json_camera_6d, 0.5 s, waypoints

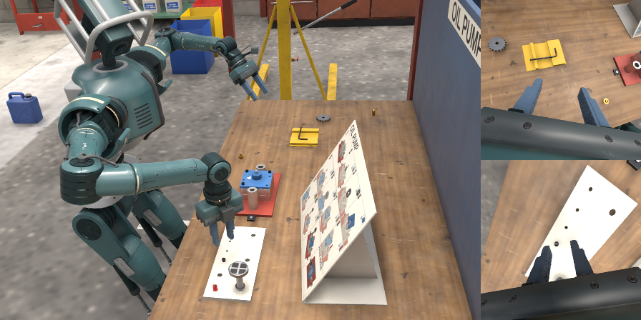R -44 198 1261, 7 86 51, 83 -33 44, 32. L 70 -240 1788, 58 81 5, -57 46 -68, 59. Base. Camera 1743, -8 -86 -51
{"right": {"position": [-0.044, 0.198, 1.261], "rotation": [-0.546, -0.391, 0.741, 0.835, -0.332, 0.439], "gripper": 0.032}, "left": {"position": [0.070, -0.240, 1.788], "rotation": [0.576, -0.367, -0.731, -0.573, 0.456, -0.681], "gripper": 0.059}, "base": [0.000, 0.000, 0.000]}

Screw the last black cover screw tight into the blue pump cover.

{"right": {"position": [-0.047, 0.219, 1.252], "rotation": [-0.707, -0.313, 0.634, 0.704, -0.402, 0.586], "gripper": 0.032}, "left": {"position": [0.070, -0.240, 1.788], "rotation": [0.576, -0.367, -0.731, -0.573, 0.456, -0.681], "gripper": 0.059}, "base": [0.000, 0.000, 0.000]}
